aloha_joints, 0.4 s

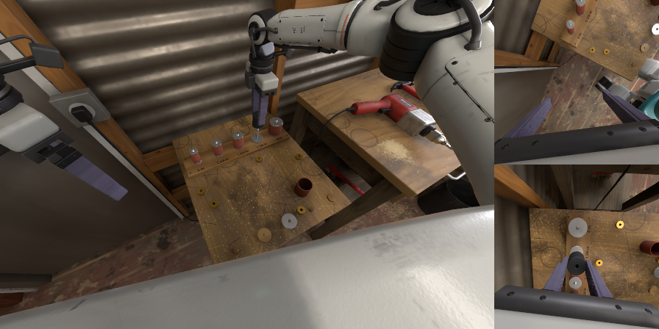R joints 102 15 -116 53 -67 79 114, 607 -156 886, 0 0 -100, -99 -15 0, 42. L joints 99 60 -80 121 -76 103 -157, 370 250 989, 0 0 -100, -64 -77 0, 128. Torso joints 318. Base. Head -12 55. Camera 141 -15 1276, 56 -12 -82, -21 -98 0
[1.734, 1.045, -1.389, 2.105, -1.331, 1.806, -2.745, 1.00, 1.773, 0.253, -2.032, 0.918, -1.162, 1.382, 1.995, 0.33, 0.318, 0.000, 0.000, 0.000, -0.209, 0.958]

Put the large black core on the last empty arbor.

[1.734, 1.045, -1.389, 2.105, -1.331, 1.806, -2.745, 1.00, 1.763, 0.254, -2.030, 0.919, -1.168, 1.373, 1.962, 0.26, 0.318, 0.000, 0.000, 0.000, -0.211, 0.958]
